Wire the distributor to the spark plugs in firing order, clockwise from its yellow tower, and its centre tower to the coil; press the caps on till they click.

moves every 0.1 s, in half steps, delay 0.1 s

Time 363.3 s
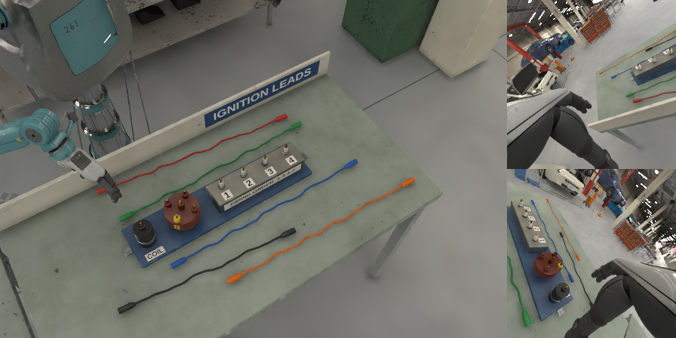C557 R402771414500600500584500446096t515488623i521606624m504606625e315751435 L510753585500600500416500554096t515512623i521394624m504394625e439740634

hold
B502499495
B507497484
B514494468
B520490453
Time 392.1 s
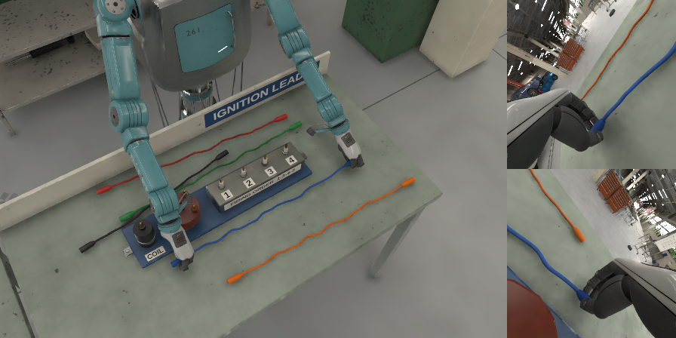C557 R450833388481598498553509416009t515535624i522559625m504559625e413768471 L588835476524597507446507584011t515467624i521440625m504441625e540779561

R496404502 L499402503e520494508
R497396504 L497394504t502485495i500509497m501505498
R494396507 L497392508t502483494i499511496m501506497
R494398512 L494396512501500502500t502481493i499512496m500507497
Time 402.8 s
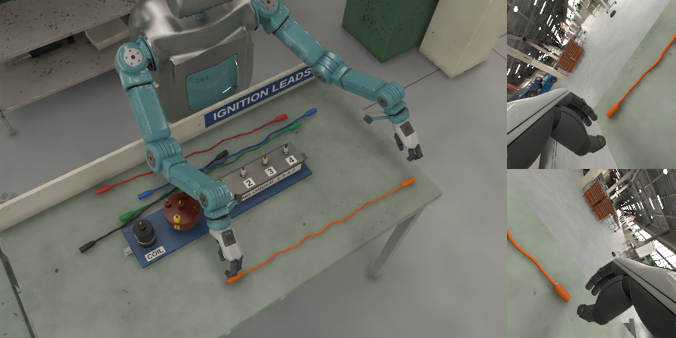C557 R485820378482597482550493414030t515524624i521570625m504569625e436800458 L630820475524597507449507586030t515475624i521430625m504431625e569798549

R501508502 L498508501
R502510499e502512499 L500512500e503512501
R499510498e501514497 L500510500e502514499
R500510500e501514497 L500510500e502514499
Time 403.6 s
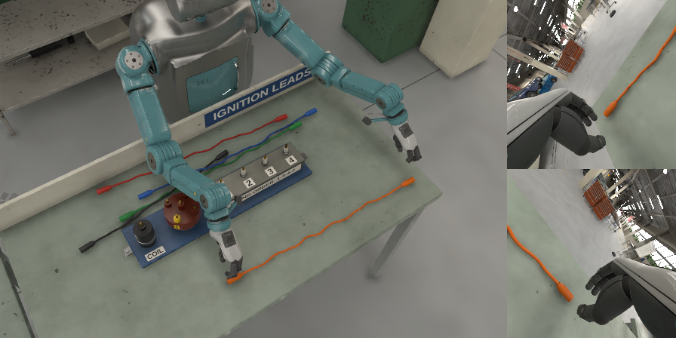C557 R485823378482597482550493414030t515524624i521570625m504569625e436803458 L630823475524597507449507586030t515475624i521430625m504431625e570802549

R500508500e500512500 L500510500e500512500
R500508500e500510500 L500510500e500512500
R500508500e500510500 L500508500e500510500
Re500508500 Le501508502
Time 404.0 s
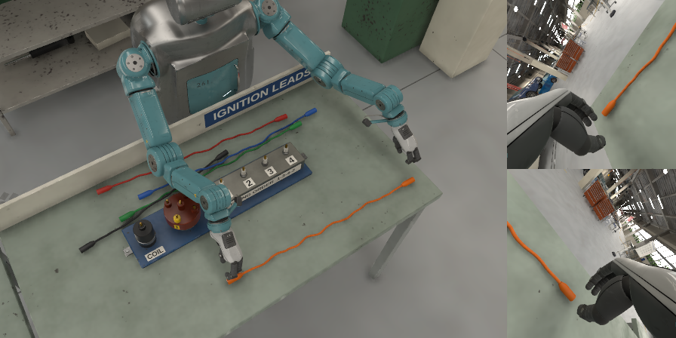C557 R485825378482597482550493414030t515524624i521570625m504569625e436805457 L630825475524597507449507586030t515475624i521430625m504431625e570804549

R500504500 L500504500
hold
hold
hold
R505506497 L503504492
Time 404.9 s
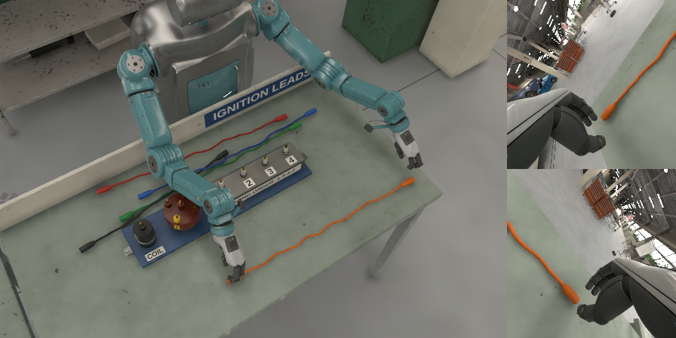C557 R487829377482597482549493413030t515524624i521570625m504569625e436806456 L632828470524597506449507586030t515475624i521430625m504431625e570803546

R522542496500502500500t500502500i500498500m500498500e517498507 L514534447499500498500t500497500m500502500
R518540500t500504500i500496500m500496500 L505540455t500495500i500503500m500504500
R512536503t500504500 L500542467
R505528502t500504500i500496500m500496500 L496538482497500499500t500496500m500504500
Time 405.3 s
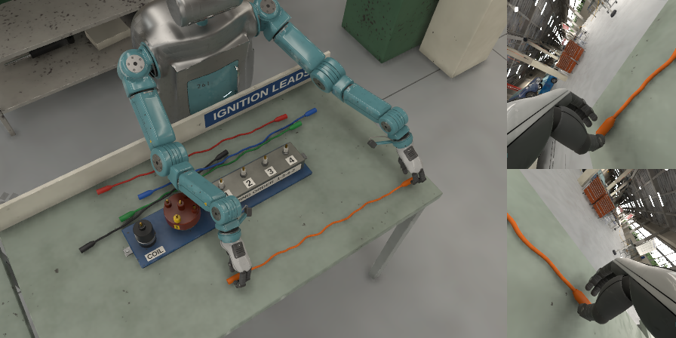C557 R491837376482597483548494412025t515527624i521567625m504567625e439805457 L635835460525597506449508586025t515472624i521432625m504433625e568793535

R503522501t500503500i500496500m500496500 L496530491t500496500i500503500m500504500
R500518500500500500500t500503500i500496500m500496500 L496524495m500504500
R500514500t500503500i500496500m500496500 L498514496t500497500i500503500m500504500
Rt500503500i500496500m500496500 Lt501496500i500503500m500504500
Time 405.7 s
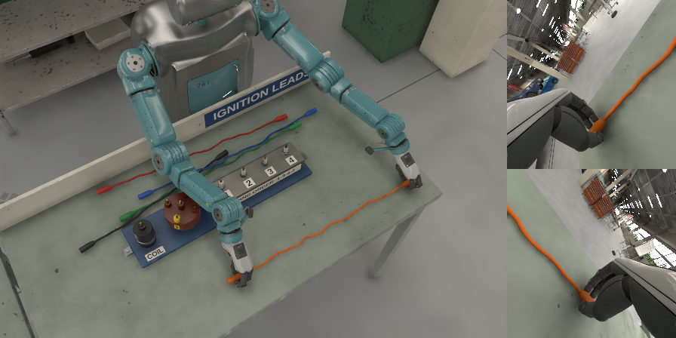C557 R492839376482597482548492413017t515530624i521563625m504562625e440805458 L634840458525597504449509586017t514469624i521435625m504437625e566792533

Rt500501500i500501500m500499500 Lt501501500m500499500
Rt501511497i500493498m500497499 Li500503501m500499500
Rt503524491i499484494m501493497 Li500503501
Rt504533484i499478490m501489495 Lt501499500i500499500
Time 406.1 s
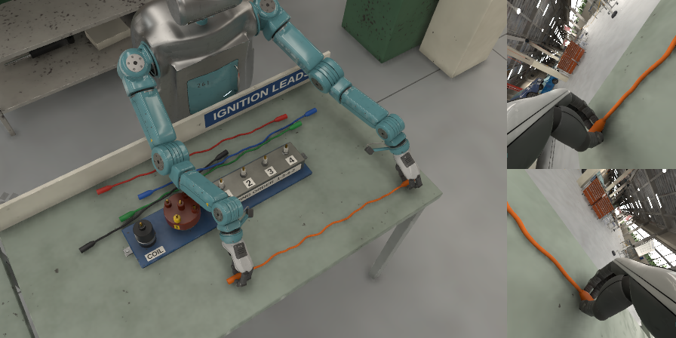C557 R493840377482597481548492413013t515533624i521561625m504560625e440805458 L634840458525597504449509586016t514469624i521438626m504438625e566792533

Rt504529487i499481492m501491496 Lt502486496i500507497m500505498
Rt503522492i499484494 Lt504473490i499515493m501509496
R497506499t503523491i498484494m500491496 L499502498t505466485i499521491m501512495
R497498499t504527488i498481492m500490495 L499494498t505468485
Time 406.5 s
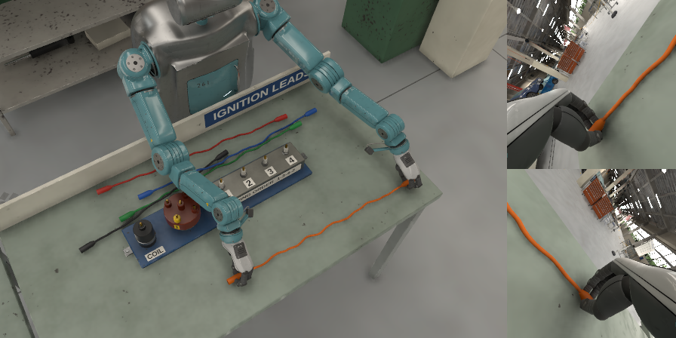C557 R493839377482597481548492413010t515534624i522560625m505560625e440806458 L634840458525597504449509586012t514465623i521439625m504439625e566792533

R498482501502502499500t504526489i498482493m500491496 L497478499500498500500i499521491m500512495
R498464501501504497500t503522492i498485494m500492497 L494462501499496503500t504475489i499517493m500510496
R494450510504506494500t503522491 L484450512497492508500t503479492i499515495m500509497
R489440519508510489500i499484494e484492490 L474444525495488513500
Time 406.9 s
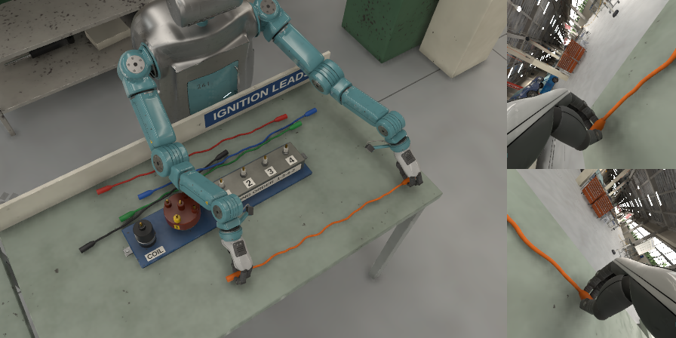C557 R492835377483597483546493412010t515534624i521560625m504559625e440806458 L633834458523597505448509585011t514465624i521439625m504439625e566794534

R481440525513514485500e472490482 L465440534493482519500t504477490i499516494
R475442527516518482500t503524490i500483493e471490485 L460442537493478523500t504473488i499518492m501510495
R475448527516518483500t503527488i499481492m501491496e480494492 L460448537495480522500t504470486i499520491m501511495
R479456526513516485500t504530486i499479490m501490495 L465456534496482520500t505468485i499521491
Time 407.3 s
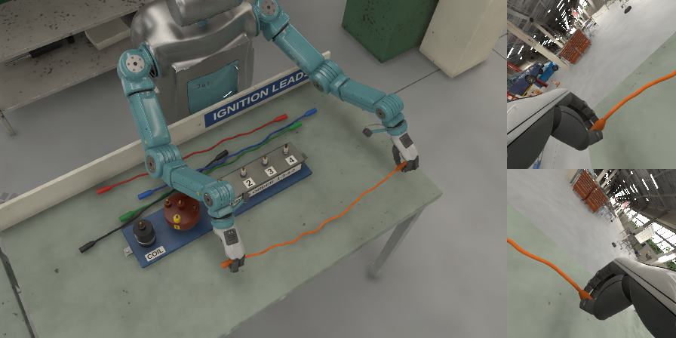C557 R488822383493600493536496407010t516534624i521560625m504559625e435804455 L625822465510599502436505577010t515465624i521439625m504440625e567800539

R486470518510510489500t504529487i499480491 L474470525496486515500m500511495
R490480511508506494500t502522492i500484494m500493497 L484478517498490510500
R495490504504504498500t502522491 L491490509t504471486i497518492m500510495
Lt503477491i496513495m500508497
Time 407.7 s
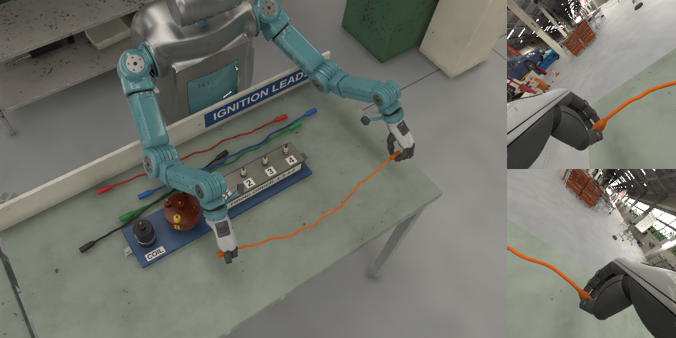C557 R486816387500600499530500404010t516534624i522559625m505559625e434804454 L620816470501600500430501571010t515465624i524440625m505440625e568802541

R500502500i498485494
Lt504477491
hold
hold
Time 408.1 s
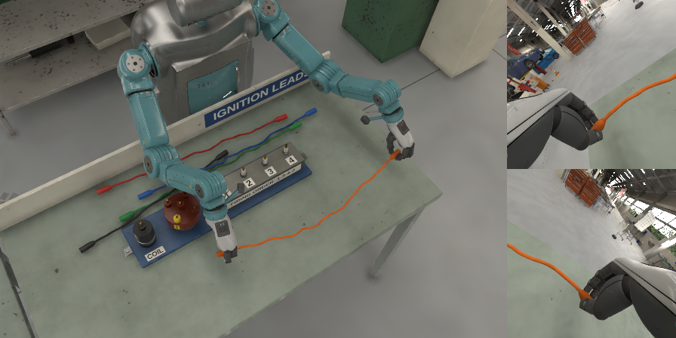C557 R486816387500600500529500404010t516534624i521560625m504559625e434804454 L619816471501600500429500571011t515465624i520439625m504440625e568802541

L499502498
L499502498498500501500
L499500498
hold
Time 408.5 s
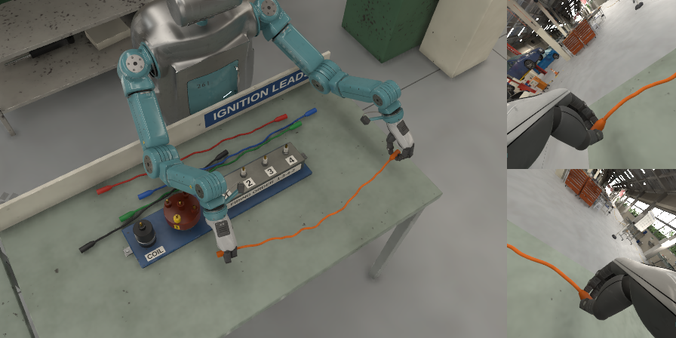C557 R486816387499600500529500404010t516534624i521560625m504559625e434804454 L619816470500600500429501571011t515465624i520439625m504440625e568802541

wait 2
R500496500 L500498500
R500486500e502488504 L498488501t502477491m500507497e498486501
R501474502e503472507 L498474501e496470502
R499462503499500498500e503458512 L499460503e493454503
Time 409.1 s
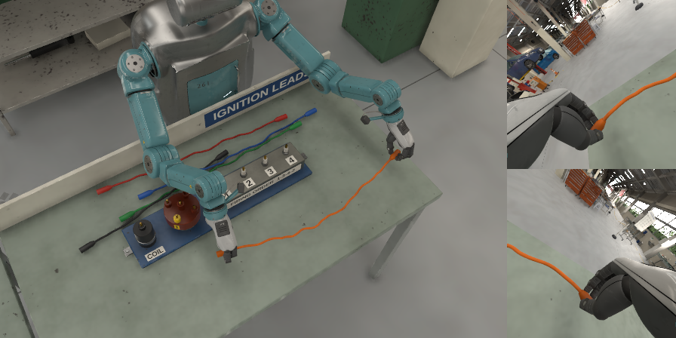C557 R486815387499600500529500404010t516534624i521560625m504559625e434803454 L619815470500600500429500571011t515465624i520439625m504440625e567801541

R499454503e503450512 L499454503e492446502
R500446500e504442509 L500446500e494440501
R500448500e504444509 L500450500e494442501
R500456500e502446510 L500454500e492446502
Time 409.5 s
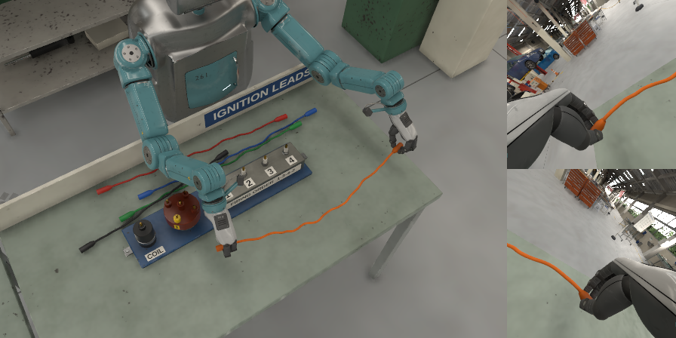C557 R486805387500600499529499404010t516534624i521560625m504559625e435792456 L619805470500600499429501571011t515465624i520439625m504440625e566790542

R500460500e501448511 L500458500e492448502
R500458500e502448510 L500458500e492446502
R500456500e502448508 L500458500e493446503
R500460500e500450509 L500460500e493448503
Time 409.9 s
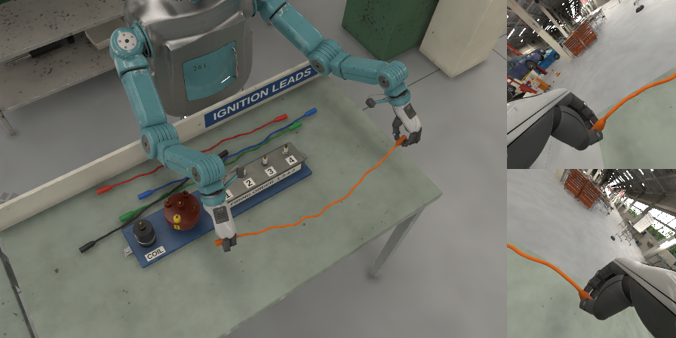C557 R486795387500600499529499404010t516534624i521560625m504559625e435781458 L619796471500600500429500571011t515465624i520439625m504440625e565778542

R500460500e502448508 L500460500e493448503
R500462500e502450508 L500462500e493448503
R500460500e502448508 L502460499e494448501
R500460500e502450508 L500460500e494448501
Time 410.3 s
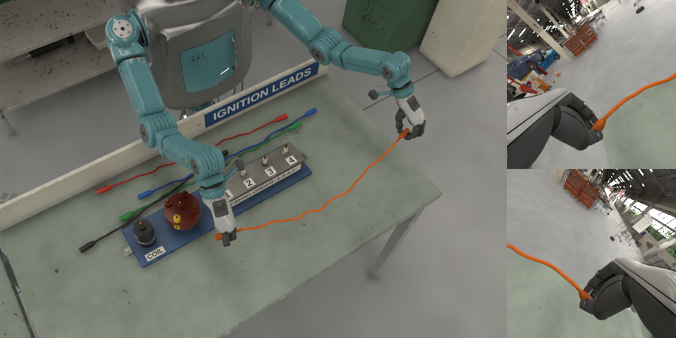C557 R486787387500600499529499404010t516534624i521560625m504559625e436770460 L619787470500600499429501571011t515465624i520439625m504440625e563766542

R502460499e502448508 L500460500t501478491e494448501
R502460499e502448508 L499460498e494446501
R500458500e501446506 L499458498e494444501
R500456500e501446506 L500456500e494444501
